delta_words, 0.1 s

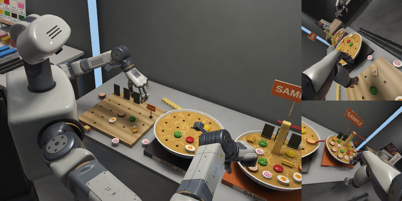R 308 660 611, 18 98 10, 85 -21 49, 51, tips 15 14 124, 24 79 126, 6 80 125, -10 40 66, -22 39 59. L -37 710 1068, 8 100 0, -76 6 65, 49, tips 15 -15 124, 23 -79 125, 6 -79 125, -10 -40 66, -21 -39 59. Base. Camera 888, 2 56 83, 100 -3 0

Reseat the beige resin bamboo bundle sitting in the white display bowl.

Rt500500500i500500499m500500500r500500500l500499499 L left 5 down 31 near 10 tipaway 1 cw 9 tipleft 1 open 1t500500500i500500500m500501500r500500500l500500499 B500500500
